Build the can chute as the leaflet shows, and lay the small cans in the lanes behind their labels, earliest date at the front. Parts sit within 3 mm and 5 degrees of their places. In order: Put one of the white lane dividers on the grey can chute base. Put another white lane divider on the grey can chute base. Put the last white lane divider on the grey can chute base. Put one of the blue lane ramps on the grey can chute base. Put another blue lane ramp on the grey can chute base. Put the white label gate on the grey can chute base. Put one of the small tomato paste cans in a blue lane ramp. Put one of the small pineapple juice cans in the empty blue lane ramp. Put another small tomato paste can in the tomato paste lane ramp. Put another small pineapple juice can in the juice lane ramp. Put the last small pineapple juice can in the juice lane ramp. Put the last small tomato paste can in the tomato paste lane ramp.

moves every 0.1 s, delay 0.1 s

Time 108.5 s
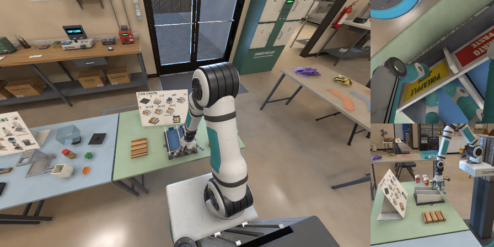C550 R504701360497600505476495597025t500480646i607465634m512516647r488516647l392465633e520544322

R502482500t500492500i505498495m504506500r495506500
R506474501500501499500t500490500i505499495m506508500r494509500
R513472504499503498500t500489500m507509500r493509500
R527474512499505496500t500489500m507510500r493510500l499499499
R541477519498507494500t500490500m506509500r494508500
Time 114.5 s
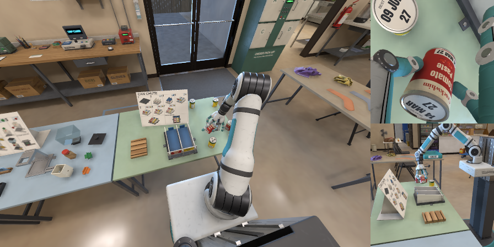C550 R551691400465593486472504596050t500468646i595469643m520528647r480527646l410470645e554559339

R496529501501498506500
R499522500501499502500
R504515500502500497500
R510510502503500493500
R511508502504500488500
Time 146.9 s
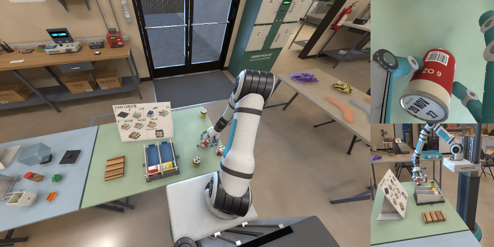C550 R541704374460591486468500595050t500468646i589471645m520527646r481527646l411471645e554557337

R511508502504500488500
R509509502505500485500
R507509501506500482500
R505508501506500481500m497490498r503493498
R502504500505500488500
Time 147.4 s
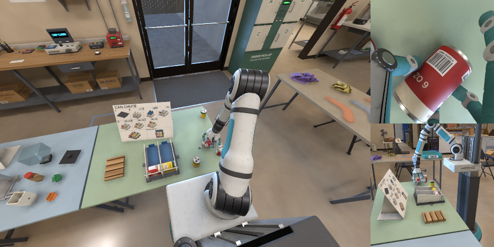C550 R546709376486599495468501595052t500466646i589471645m518530646r483528646l411471645e548554336

Rm500489498r500492498
hold
R501499500
R500500499500500498500t500508498m499494499r500495499
R498501498502500493500t500502500m500498500r500499500
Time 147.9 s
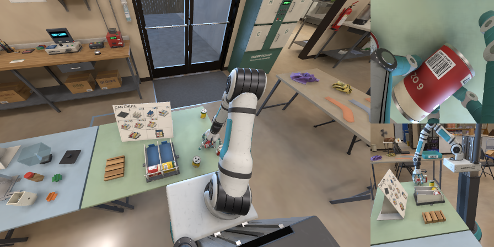C550 R546709376490599497468500595052t500465647i589471645m518529646r483528646l411471645e546554336

R495502497503500490500t500500499m500501500r500501500
R495501498503500493500t500500499
Rt500500499m501501500r499501500
Rt500499500m501501500
Rt500498500m503503500r498502500
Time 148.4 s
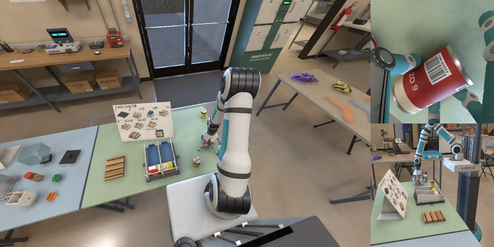C550 R545710376500600500468500595057t500462647i589471645m519531646r482530647l411471645e542553336

Rt500496500r497503499
Rt500497500
Rt500503500i523492484m500496500r500496500l476492484
Rt500508500m498493500r501494500
Rt500511500m496491500r504491500
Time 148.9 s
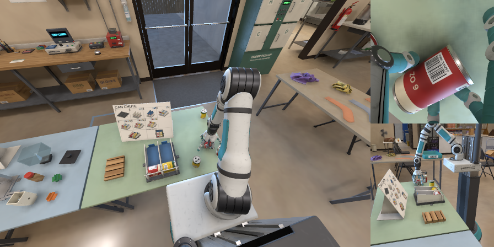C550 R545710376500600500468500595058t500462647i605466635m521530647r480530647l394465635e542553336

R500500499t500501500m500499500r499499500
Rt500504498i502500499m499497499r501497499l499500499
Rt500509496i496501503m497494497r503494497l503501503
Rt500512495i494502505m496492496r505492496l507502506
Rt500511496i494502505m496493497
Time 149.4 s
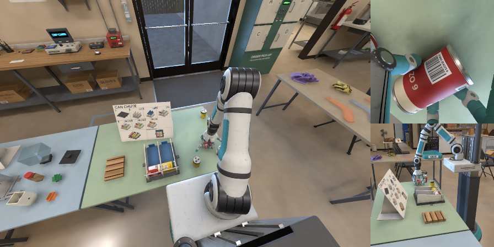C550 R545710376500600500468500595055t500463647i610464632m520529647r481529646l389464631e542553336

R501497499t500512496i494502505m496492497r504492497l506502505
R500490499i494502505l506502505
R498481499i494502504l506502505
R488476495i494502504l505502504
R476475491i494502504
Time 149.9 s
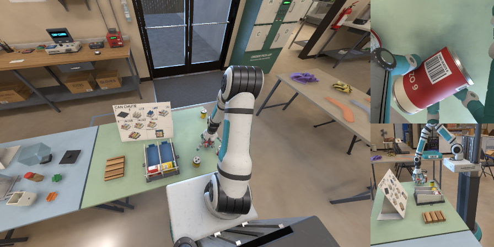C550 R544705375500600500468500595054t500464647i601467639m520529646r481529646l399467639e542551333

R461475486500501500500i493502504
R451476482i493502504
R445478480499501500500
R443480479499501501500i496501502
R442481479500501501500
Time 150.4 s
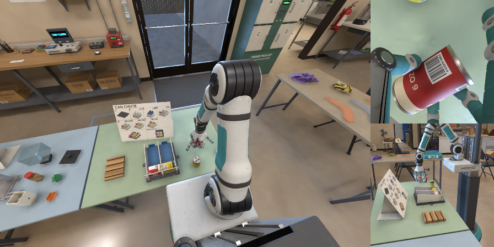C550 R517692366500600500470500595054t500464647i592470644m520529646r481529646l401468640e528540318

R442483479500501501500
R442484479500501501500i498501501r503491498
R442485479499502501500
R441486479
R441487479500501501500
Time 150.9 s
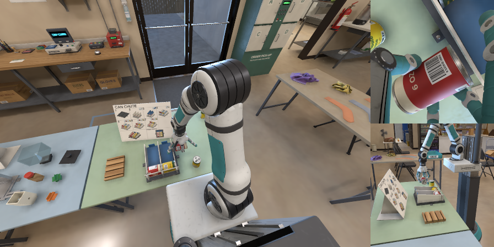C550 R489685356501600500472500596054t500464647i589471645m519529646r481528647l401468640e519537309

R441489479500501501500
R441490479
R443493480499501501500
R446496481
R455501484500501501500
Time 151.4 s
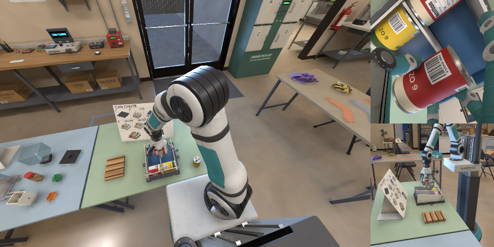C550 R455680345501600500474500597054t500464647i589471645m519529646r481528647l401468640e505539302

R466506488500501501500
R482511493m497491498
R493513497
R500508499
hold
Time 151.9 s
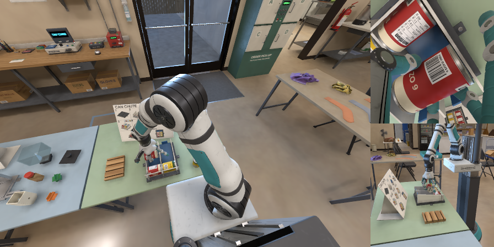C550 R446685341500600500475500597054t500464647i589471645m520529647r481528647l401468640e497543303

R501498500
hold
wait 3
R502498500
hold
hold
